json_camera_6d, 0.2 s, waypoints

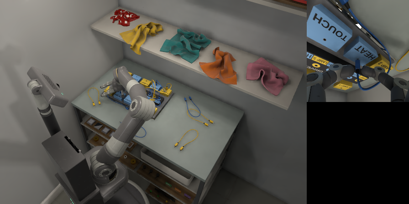R -227 -80 1841, -13 30 94, -98 8 -16, 14, tips 0 -20 157, 30 124 157, 0 18 160, -30 124 157. Base. Camera 1381, 0 -67 -74
{"arm": {"position": [-0.227, -0.080, 1.841], "rotation": [0.124, 0.950, -0.288, -0.984, 0.080, -0.160], "gripper": 0.014, "thumb": [0.000, -0.020, 0.157], "index": [0.030, 0.124, 0.157], "middle": [0.000, 0.018, 0.160], "ring": [-0.030, 0.124, 0.157]}, "base": [0.000, 0.000, 0.000]}

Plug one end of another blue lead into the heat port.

{"arm": {"position": [-0.229, -0.083, 1.838], "rotation": [0.147, 0.872, -0.466, -0.984, 0.080, -0.162], "gripper": 0.014, "thumb": [0.000, -0.020, 0.158], "index": [0.030, 0.124, 0.157], "middle": [0.000, 0.017, 0.160], "ring": [-0.030, 0.124, 0.158]}, "base": [0.000, 0.000, 0.000]}
